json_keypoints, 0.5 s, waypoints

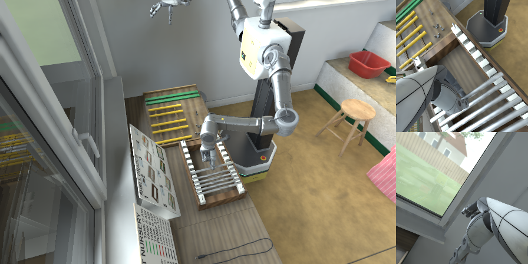R 590 -353 493, 43 0 -90, 89 -15 43, 104, tips 9 -10 133, 25 112 135, 7 113 135, -11 113 131. L 538 559 103, -1 57 -82, 0 82 57, 1, tips 17 -38 134, 17 -62 135, 7 -49 68, -11 -47 60. Base. Camera 810 1207 1101, -20 -66 -73, -96 28 0
{"right": {"points": [537.7, -352.5, 601.0, 534.3, -343.4, 466.3, 644.7, -361.7, 519.1], "thumb": [8.7, -10.1, 133.0], "index": [24.9, 112.3, 134.9], "middle": [6.5, 112.7, 135.3], "ring": [-11.4, 113.2, 131.3]}, "left": {"points": [538.3, 490.9, 201.9, 537.7, 567.9, 109.3, 537.8, 550.9, 97.5], "thumb": [16.6, -38.5, 134.0], "index": [17.2, -61.6, 135.5], "middle": [7.3, -49.1, 67.6], "ring": [-10.9, -46.9, 60.2]}, "base": [0.0, 0.0, 0.000]}

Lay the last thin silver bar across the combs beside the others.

{"right": {"points": [537.4, -352.9, 601.1, 534.0, -343.6, 466.4, 644.3, -362.0, 519.2], "thumb": [8.8, -9.9, 133.1], "index": [24.9, 112.2, 134.9], "middle": [6.5, 112.7, 135.4], "ring": [-11.4, 113.0, 131.4]}, "left": {"points": [537.7, 489.4, 198.7, 537.2, 566.1, 105.9, 537.3, 549.7, 94.5], "thumb": [17.3, -49.1, 130.3], "index": [18.6, -51.3, 132.0], "middle": [7.3, -49.0, 67.4], "ring": [-10.9, -47.0, 60.3]}}
